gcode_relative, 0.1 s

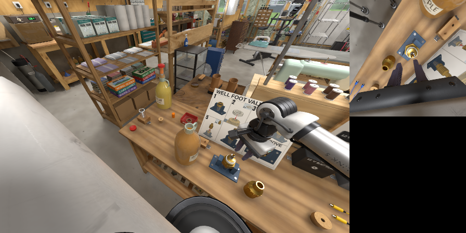R 578 -48 181, 0 0 -100, 60 80 0, 30. Base. Camera 238 45 610, 60 40 -70, 56 -83 0

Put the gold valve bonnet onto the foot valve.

G91 G1 X-5.1 Y-16.1 Z-2.9 A0.0 B-0.1 C3.6 S70.3
